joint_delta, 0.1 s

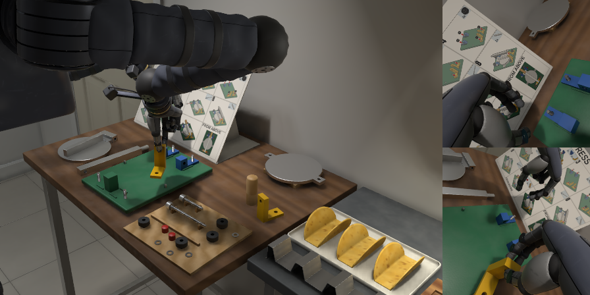R joints 81 13 -120 112 27 -52 81, 390 77 145, 0 0 -100, 67 74 0, 9, tips 15 33 124, 24 58 126, 7 57 126, -10 42 56, -22 41 51. L joints 9 34 -14 105 39 -67 -4, 510 250 131, 0 0 -100, -91 42 0, 29, tips 15 -25 124, 24 -69 126, 6 -69 126, -10 -40 66, -21 -39 59. Torso joints 920. Base. Camera -164 -884 699, 55 70 -46, 79 -61 0

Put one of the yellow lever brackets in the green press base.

R496495499517523573365491t501513496i499495498m500494497r500500500l500500500 L499499499499499502500501t500500500i499500500m500501500r500500500l500500500 T502
